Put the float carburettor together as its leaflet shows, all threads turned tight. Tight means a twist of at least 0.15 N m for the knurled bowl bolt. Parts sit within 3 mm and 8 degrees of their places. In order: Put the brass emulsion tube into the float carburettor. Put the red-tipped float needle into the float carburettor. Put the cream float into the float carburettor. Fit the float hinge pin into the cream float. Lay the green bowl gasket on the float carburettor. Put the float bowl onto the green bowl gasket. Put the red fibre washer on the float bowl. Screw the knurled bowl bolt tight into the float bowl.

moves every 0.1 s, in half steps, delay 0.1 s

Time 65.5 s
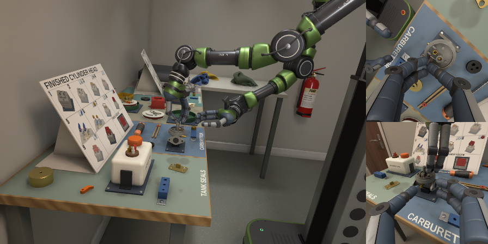C521 R526582482410515459458497591033t500474645i512525647m488524647e638527545 L504580477523597497417518447000t500508646i512493647m488496646e586503461

L513500500
hold
hold
hold
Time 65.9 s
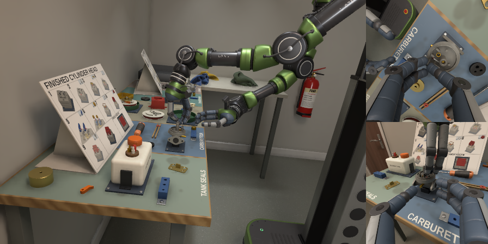C521 R526582482410515459458497591033t500474645i512525647m488524647e638527545 L506581477524597499418520447000t500508646i512493647m488496646e587505460

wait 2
L503500499
L503502499
L503504499
hold
L502504501
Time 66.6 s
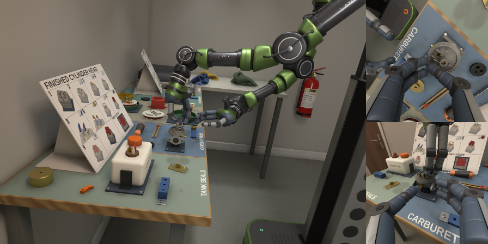C521 R526582482410515459458497591033t500474645i512525647m488524647e638527545 L506581477524597499418520447000t500508646i512493647m488496646e587505460

hold
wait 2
L503500499
hold
hold
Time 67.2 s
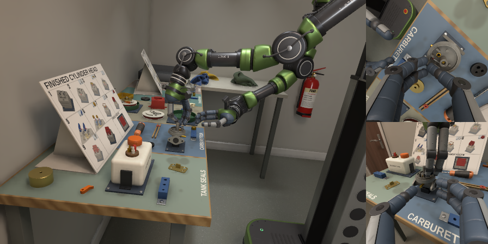C521 R526582482410515459458497591033t500474645i512525647m488524647e638527545 L506582477524597499418520447000t500508646i512493647m488496646e587505460

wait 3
L500498500
hold
L498498499
L499498497
L499498497
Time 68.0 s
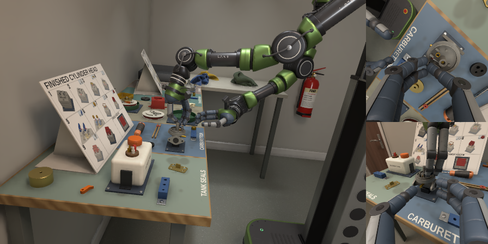C521 R526582482410515459458497591033t500474645i512525647m488524647e638527545 L505582477524597499418520447000t500508646i512493647m488496646e587504461

L499498497
hold
hold
L500498500
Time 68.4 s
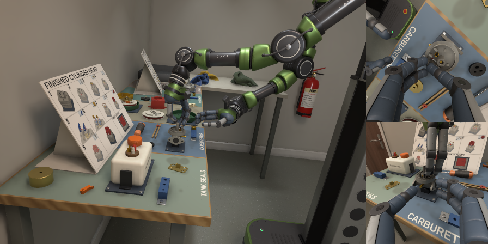C521 R526582482410515459458497591033t500474645i512525647m488524647e638527545 L505582476524597499418520447000t500508646i512493647m488496646e586504461

hold
hold
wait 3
L500496500
L498496499
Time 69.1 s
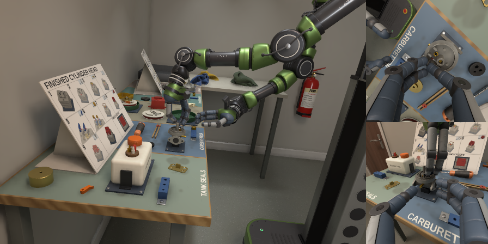C521 R526582482410515459458497591033t500474645i512525647m488524647e638527545 L504582476524597499418520447000t500508646i512493647m488496646e586503461

hold
L497498497
L497498497
L497498497
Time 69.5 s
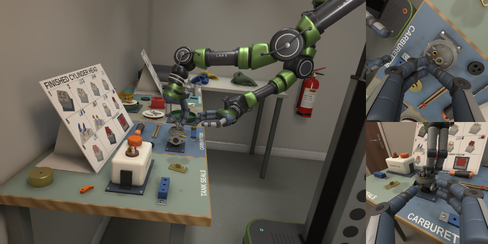C521 R526582482410515459458497591033t500474645i512525647m488524647e638527545 L503582476524597499418520447000t500508646i512493647m488496646e585503461

hold
hold
hold
L503498499503502499500
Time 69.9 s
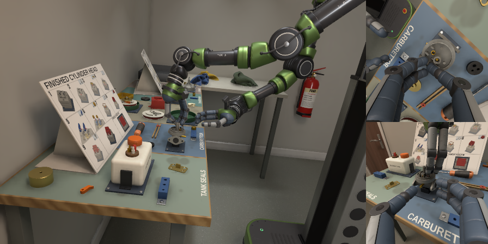C521 R526582482410515459458497591033t500474645i512525647m488524647e638527545 L503582476524597499418520447000t500508646i512493647m488496646e584502461

L503498499507506498500
L503498497512512496500
L506498496515518493500
L506498496516520491500
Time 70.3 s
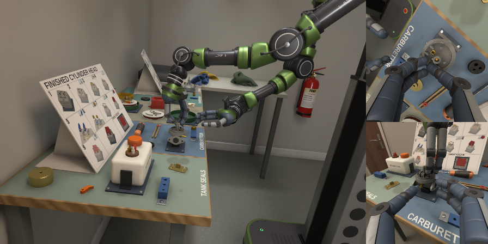C521 R526582482410515459458497591033t500474645i512525647m488524647e638527545 L503582476525597502416523450000t500508646i512493647m488496646e584502460

L505498498515518493500
L504496500511514493500
L502498501
hold
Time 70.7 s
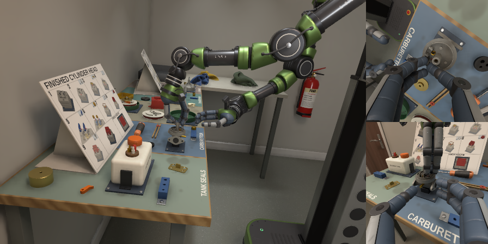C521 R526582482410515459458497591033t500474645i512525647m488524647e638527545 L503582476530595506413530460000t500508646i512493647m488496646e584502458

L500498500
L500498500
L498496499
L498498499
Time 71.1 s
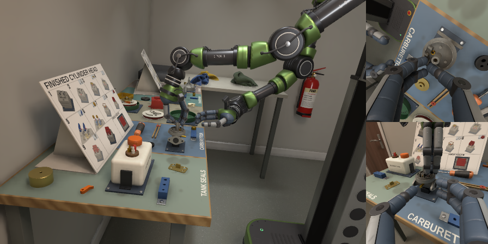C521 R526582482410515459458497591033t500474645i512525647m488524647e638527545 L503582476531595506413531462000t500508646i512493647m488496646e583502458

L498498499
L498498499
L498498499
hold
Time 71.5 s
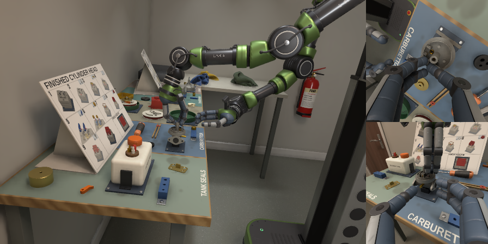C521 R526582482410515459458497591033t500474645i512525647m488524647e638527545 L502582476530595506413531461000t500508646i512493647m488496646e582501458

L501498498
hold
hold
L503496499
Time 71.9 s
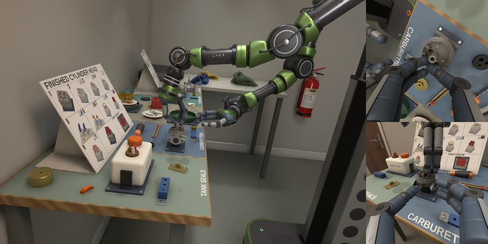C521 R526582482410515459458497591033t500474645i512525647m488524647e638527545 L502582475530595506413530461000t500508646i512493647m488496646e582500458

L503494499
L502492501
L504490501499498502500
L502490501497492503500
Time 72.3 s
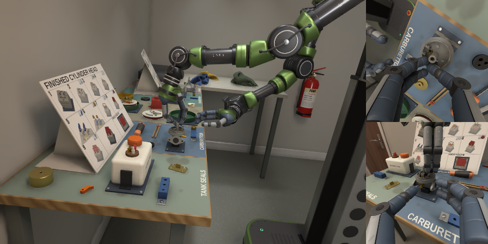C521 R526582482410515459458497591033t500474645i512525647m488524647e638527545 L502581475530595506413531461000t500508646i512493647m488496646e582500458

L502490501493484506500
L499490502488472510500
L497492503484462513500
L494494504481452516500
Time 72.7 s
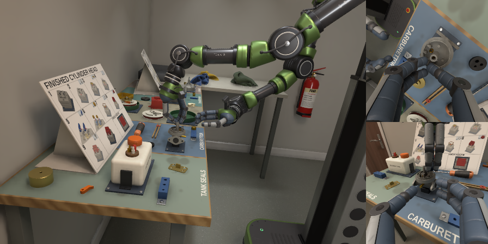C521 R526582482410515459458497591033t500474645i512525647m488524647e638527545 L502580476527596505416526452000t500508646i512493647m488496646e583501458

L495496502480448520500
L495498502481446523500
L494498500480446525500
L494498498482448525500
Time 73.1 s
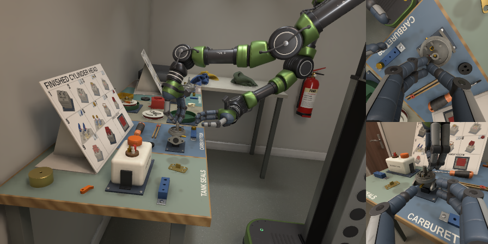C521 R526582482410515459458497591033t500474645i512525647m488524647e638527545 L500580476516599501430512429000t500508646i512493647m488496646e584501461

L495498496485452524500
L496500494489462519500
L498500493491472514500
L498500493
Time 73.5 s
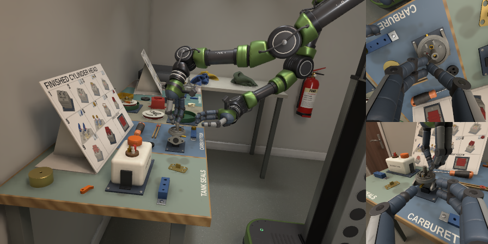C521 R526582482410515459458497591033t500474645i512525647m488524647e638527545 L499580475505600497447500415000t500508646i512493647m488496646e584501464

L500500494497492503500
L502500494
hold
hold
